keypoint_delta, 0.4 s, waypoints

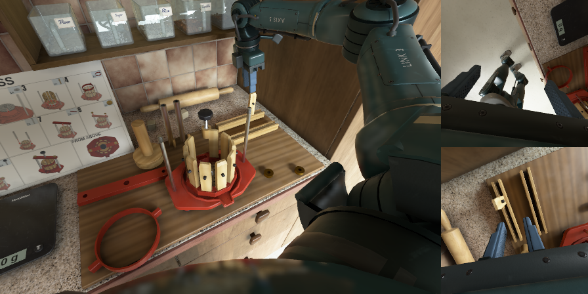R 94 325 615, 14 99 6, 36 1 -93, 30. L -377 165 -54, 0 100 0, 20 0 98, 110. Base. Head -38 45. Camera 1410, 0 70 71, 100 0 0

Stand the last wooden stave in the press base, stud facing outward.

R521517539501498508511498512 L500500501501501499500500499 B501500500
